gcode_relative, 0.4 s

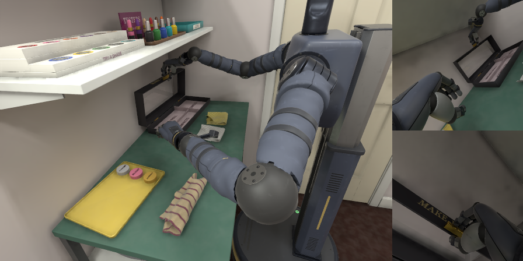R 735 -254 698, 45 -2 -89, 89 -4 45, 13, tips 15 29 124, 21 57 125, 4 57 125, -12 58 122, -28 55 109. L 498 190 592, 50 -41 -77, -59 49 -64, 21, tips 15 -29 124, 21 -64 125, 4 -65 125, -13 -65 122, -28 -66 110. Base. Camera 141 797 1021, 33 -80 -50, -94 -35 -6

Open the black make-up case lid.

T1 G91 G1 X7.5 Y-0.3 Z0.3 A0.2 B1.4 C0.1 S12.2
T2 G91 G1 X0.0 Y0.0 Z0.0 A0.0 B0.0 C0.0 S20.9
